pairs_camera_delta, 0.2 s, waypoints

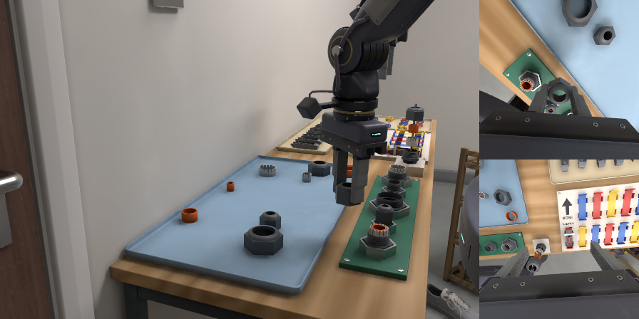R 374 -225 1140, 0 96 28, 41 -26 88, 110. L 178 50 725, 0 96 29, -38 -27 89, 38. Base. Camera 1164, -1 -96 -28

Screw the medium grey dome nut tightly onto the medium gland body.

R: position x=+0 y=+0 z=+0 | L: position x=+19 y=+14 z=-40 rotation rx=-0.6 ry=-7.7 rz=-2.2 grip=-10 | base forward=+0 left=+0 turn_left=+0.0
